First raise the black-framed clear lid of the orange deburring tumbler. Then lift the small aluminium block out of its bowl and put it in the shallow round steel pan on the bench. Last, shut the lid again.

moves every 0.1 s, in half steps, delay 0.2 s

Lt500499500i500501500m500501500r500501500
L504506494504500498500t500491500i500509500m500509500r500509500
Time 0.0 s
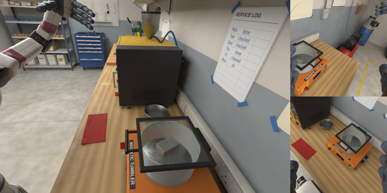C531 R433492292555561557579483441126t500425645i523574647m500574647r477574647e403507198 L434504387549527417419480446126t500576645i523426647m500426647r477426647e352540461

L513514485510500499500t500488500i500512500m500512500r500512500
L526528474520500497500t500489500i500511500m500511500r500511500
L536538462528502494500t500491500i500511500m500511500r500511500
L543546453535502492500t500493500i500511500m500511500r500511500
L545550449537502492500t500494500i500511500m500511500r500511500
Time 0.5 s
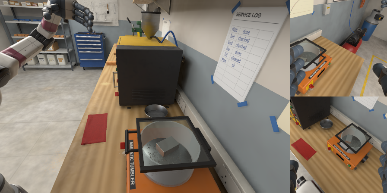C531 R433492292555561557579483441126t500425645i523574647m500574647r477574647e403507198 L438509382549537421418489444106t500563645i523440647m500440647r477440647e355536460

L545552449539500492500t500494500i500511500m500511500r500511500
L545552449539500492500t500493500i500511500m500511500r500511500
L545552449539500492500t500492499i500511500m500511500r500511500
L547552449537502492500t500491499i500511500m500511500r500511500
L547552449536502494500t500490500i500512500m500512500r500512500
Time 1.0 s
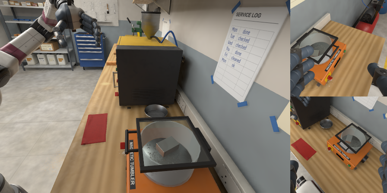C531 R433492292555561557579483441126t500425645i523574647m500574647r477574647e403507198 L452525367552560439417516446078t500553645i523458647m500458647r477458647e366522453

L547550449539500492500t500490500i500512500m500512500r500512500e555446451
L545550449539500492500t500490500i500510500m500510500r500510500
L545552447537502492500t500490500i500506500m500506500r500506500
L545552447537502492500t500489500i500504500m500504500r500504500
L545554449539500492500t500488500
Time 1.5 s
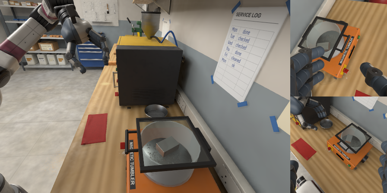C531 R433492292555561557579483441126t500425645i523574647m500574647r477574647e403508198 L463537355554573459418536456053t500542645i523471647m500471647r477471647e381507439

L545552449539500492500t500497499i500503499m500503499r500503499
L545552447537502490500t500487497i500508498m500508498r500508498e558462407
L545554447537502490500t500497499i500501499m500501499r500501499e558470401
L545554449537502492500t500488497i500504499m500504499r500504499e557476393
L543552449537500492500t500500501i500496501m500496501r500496501e551484391
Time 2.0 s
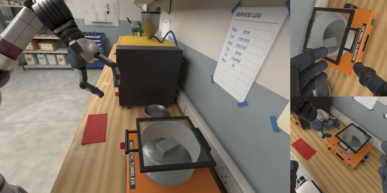C531 R433492292555561556579483441126t500425645i523574647m500574647r477574647e403507198 L477553341560579487421556475035t500529644i523477646m500477646r477477646e396495416

L541548450535500492500
L535540460528502494500
L524528473520502495500
L513516487510500497500
L504506494
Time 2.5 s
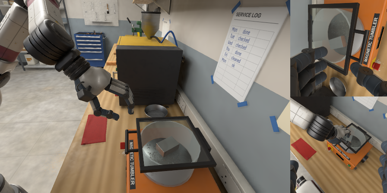C531 R433492291555561557579483441126t500425645i523574647m500574647r477574647e403508198 L486563331563577507424564491037t500528645i523474647m500474647r477474647e407494391

hold
hold
L500502502t500499500i500501500m500501500r500501500
L494516500t500498500
L488534497t500493498i500504499m500504499r500504499
L482556497t500498500i500501500m500501500r500501500e512510493
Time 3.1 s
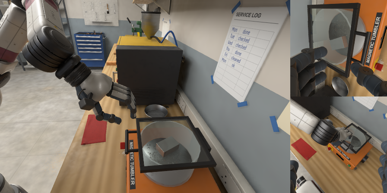C531 R433492292555561557579483441126t500425645i523574647m500574647r477574647e403508198 L486565331564577507424564491037t500528645i523474647m500474647r477474647e407494389

L478572497t500500501e517514491
L482578497t500502501e521518485
L490576497e525522482
L506566498e527526484
L520554501t500496500i500504500m500504500r500504500e527528488
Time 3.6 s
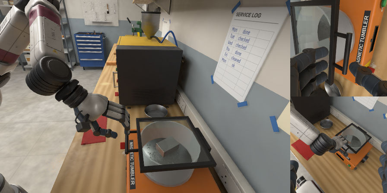C531 R433492291555561557579483441126t500425645i523574647m500574647r477574647e403507198 L482584330564577507424564491034t500526645i523475646m500475646r477475646e412497386

L526538504t500488500i500512500m500512500r500512500e523526491
L522526503t500493500i500505500m500505500r500505500
L512514501t500491497i500504499m500504499r500504499
Lt500497500i500503500m500503500r500503500
Lt500492497i500504499m500504499r500504499
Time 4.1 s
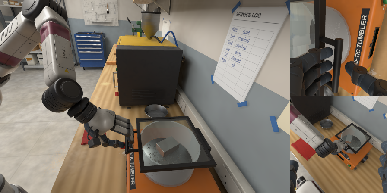C531 R433492291555561557579483441126t500425645i523574647m500574647r477574647e403508198 L486592330564577507424564491018t500517644i523482646m500482646r477482646e417503384

Lt500483493i500510497m500510497r500510497
Lt500499501i500502500m500502500r500502500
L500500500t500497499i500503499m500503499r500503499
L502492500t500490496i500507498m500507498r500507498
L508478500500500498500t500484491i500510496m500510496r500510496
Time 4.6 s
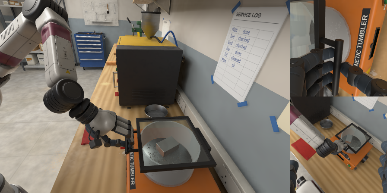C531 R433492291555561557579483441126t500425645i523574647m500574647r477574647e403508198 L486592330564577507424564491009t500512643i523486646m500486646r477486646e417503384

L510456501502500494500t500486493i500508497m500508497r500508497
L510430501503500490500t500486494i500506498m500506498r500506498
L510414501501500490500t500493498e471468514
L514402501501500488500t500498500i500502500m500503500r500503500e471470516
L520400503501500488500t500502502i500501500m500502500r500502500e471472512
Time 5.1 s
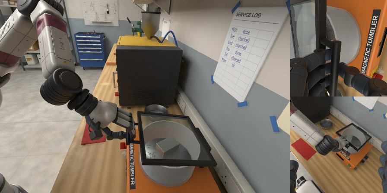C531 R433492291555561557579483441126t500425645i523574647m500574647r477574647e403507198 L489579331568573508427568492000t500504640i523491645m500490645r477491645e413498385

L526400502501500486500t500504502i500501500m500501500r500501500e474476506
L532400502501500486500t500505503i500501500m500501500r500501500e480480503
L538402504503500486500t500503501i500501499m500501499r500501499e486486499
L550408505503500486500i500500499m500500499r500500499e492494496
L560416506501500486500t500498499i500499500m500499500e502502492
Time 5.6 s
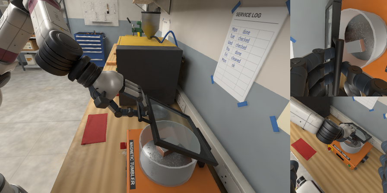C531 R433492292555561557579483441126t500425645i523574647m500574647r477574647e403507198 L500553332576565509436576493009t500514645i523488646m500488646r477488646e408493386

L570422506501500486500r500499501e511508489
L576430509501500486500t500498499r500499501
L580442509501502484500t500500499
L586450509501502484500
L590456510503500486500
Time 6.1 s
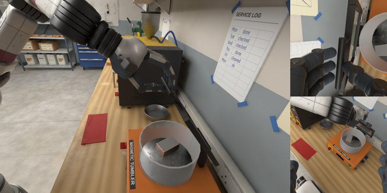C531 R433492291555561557579483441126t500425645i523574647m500574647r477574647e403507198 L517535334582556509444583493010t500515645i523487646m500487646r477487647e411496383

L591464512503500486500t500499500e542548463
L584474509501500486500e542552463
L572482508501500488500t500498500e534550464
L556488505501500490500t500498500
L542494505500500492500
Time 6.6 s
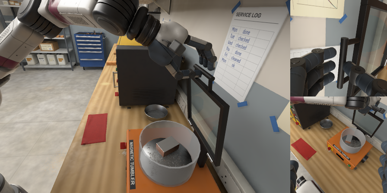C531 R433492292555561557579483441126t500425645i523574647m500574647r477574647e403508198 L539527336587548510453588495011t500516645i523487646m500487646r477487647e421508373

L528496504t500497499
L514498503
hold
hold
L490500499496494500500t500503499i500495500m500495500r500495500
